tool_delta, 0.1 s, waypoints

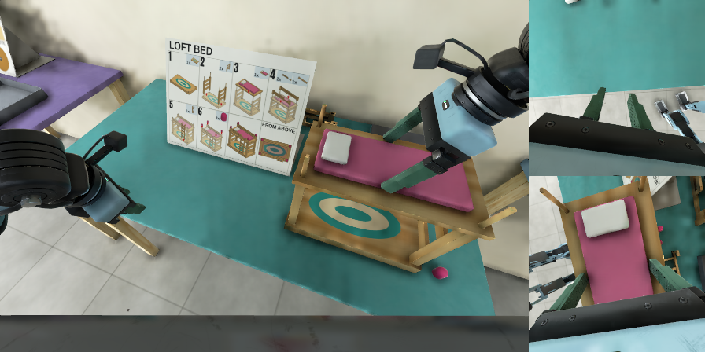R 218 273 244, -35 93 12, 34 1 94, 110. L -281 389 228, -3 94 34, 75 24 -61, 40. Base. Head 0 53. Camera 505, 0 80 60, 100 0 0

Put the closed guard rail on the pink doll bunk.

R502503469500499500500 L499501500500500500500 B500500500 E505499
